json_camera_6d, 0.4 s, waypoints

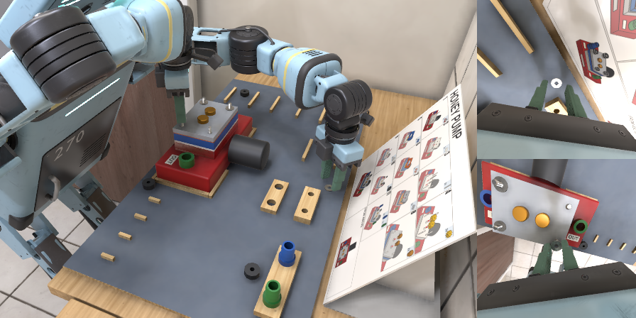R -132 -103 886, -1 78 62, 14 62 -77, 21. L 213 47 893, -1 78 62, 39 57 -72, 35. Base. Camera 626, 1 -78 -62
{"right": {"position": [-0.132, -0.103, 0.886], "rotation": [0.991, -0.077, 0.112, 0.135, 0.617, -0.775], "gripper": 0.021}, "left": {"position": [0.213, 0.047, 0.893], "rotation": [0.922, -0.234, 0.310, 0.388, 0.575, -0.720], "gripper": 0.035}, "base": [0.000, 0.000, 0.000]}

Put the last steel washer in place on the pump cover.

{"right": {"position": [-0.132, -0.090, 0.895], "rotation": [0.991, -0.076, 0.112, 0.135, 0.617, -0.775], "gripper": 0.016}, "left": {"position": [0.213, 0.061, 0.904], "rotation": [0.918, -0.238, 0.316, 0.396, 0.574, -0.717], "gripper": 0.035}, "base": [0.000, 0.000, 0.000]}
